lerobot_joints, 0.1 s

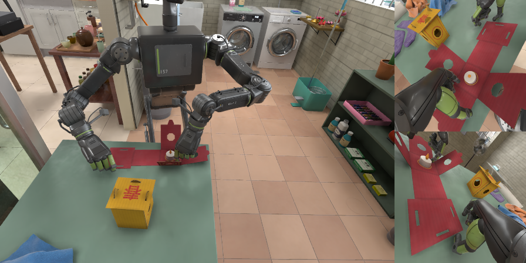R joints 4 48 5 114 66 -71 -18, 441 -318 1, 11 6 -99, 82 55 12, 30, tips 14 16 107, 16 77 107, 6 43 74, -10 40 66, -21 39 60. L joints 74 20 -79 93 74 -74 31, 446 -31 28, -33 7 -94, -68 67 29, 50, tips 15 -1 125, 14 -89 125, 6 -44 75, -10 -40 66, -21 -39 60. Torso joints 333. Base. Camera 1010 -164 619, -73 24 -64, 26 96 6
{"right_j1.pos": 3.6, "right_j2.pos": 47.8, "right_j3.pos": 5.2, "right_j4.pos": 113.7, "right_j5.pos": 65.6, "right_j6.pos": -70.8, "right_j7.pos": -18.3, "right_grip.pos": 31, "right_thumb_x.pos": 13.9, "right_thumb_y.pos": 15.6, "right_thumb_z.pos": 107.2, "right_index_x.pos": 16.0, "right_index_y.pos": 77.4, "right_index_z.pos": 107.2, "right_middle_x.pos": 6.1, "right_middle_y.pos": 43.4, "right_middle_z.pos": 74.2, "right_ring_x.pos": -9.8, "right_ring_y.pos": 40.2, "right_ring_z.pos": 66.3, "right_little_x.pos": -21.4, "right_little_y.pos": 39.1, "right_little_z.pos": 59.8, "left_j1.pos": 74.2, "left_j2.pos": 19.6, "left_j3.pos": -78.6, "left_j4.pos": 92.9, "left_j5.pos": 74.0, "left_j6.pos": -74.4, "left_j7.pos": 31.3, "left_grip.pos": 52, "left_thumb_x.pos": 15.1, "left_thumb_y.pos": -1.1, "left_thumb_z.pos": 124.6, "left_index_x.pos": 14.4, "left_index_y.pos": -89.3, "left_index_z.pos": 125.3, "left_middle_x.pos": 6.1, "left_middle_y.pos": -43.5, "left_middle_z.pos": 74.7, "left_ring_x.pos": -9.8, "left_ring_y.pos": -40.1, "left_ring_z.pos": 66.5, "left_little_x.pos": -21.3, "left_little_y.pos": -39.4, "left_little_z.pos": 60.0, "t1.pos": 333.1, "forward.pos": 0.0, "left.pos": 0.0, "turn_left.pos": 0.0}

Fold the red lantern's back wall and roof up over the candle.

{"right_j1.pos": 4.6, "right_j2.pos": 48.3, "right_j3.pos": 5.1, "right_j4.pos": 114.4, "right_j5.pos": 66.0, "right_j6.pos": -71.5, "right_j7.pos": -17.1, "right_grip.pos": 30, "right_thumb_x.pos": 16.1, "right_thumb_y.pos": 16.8, "right_thumb_z.pos": 106.5, "right_index_x.pos": 16.6, "right_index_y.pos": 77.5, "right_index_z.pos": 107.2, "right_middle_x.pos": 6.1, "right_middle_y.pos": 43.4, "right_middle_z.pos": 74.3, "right_ring_x.pos": -9.9, "right_ring_y.pos": 40.3, "right_ring_z.pos": 66.4, "right_little_x.pos": -21.1, "right_little_y.pos": 39.1, "right_little_z.pos": 59.1, "left_j1.pos": 74.1, "left_j2.pos": 19.4, "left_j3.pos": -78.9, "left_j4.pos": 92.5, "left_j5.pos": 74.3, "left_j6.pos": -74.6, "left_j7.pos": 31.1, "left_grip.pos": 55, "left_thumb_x.pos": 15.4, "left_thumb_y.pos": -1.0, "left_thumb_z.pos": 124.5, "left_index_x.pos": 15.5, "left_index_y.pos": -94.4, "left_index_z.pos": 125.3, "left_middle_x.pos": 6.2, "left_middle_y.pos": -43.5, "left_middle_z.pos": 74.8, "left_ring_x.pos": -9.9, "left_ring_y.pos": -40.6, "left_ring_z.pos": 66.2, "left_little_x.pos": -21.0, "left_little_y.pos": -39.5, "left_little_z.pos": 60.0, "t1.pos": 333.0, "forward.pos": 0.1, "left.pos": 0.1, "turn_left.pos": 0.0}
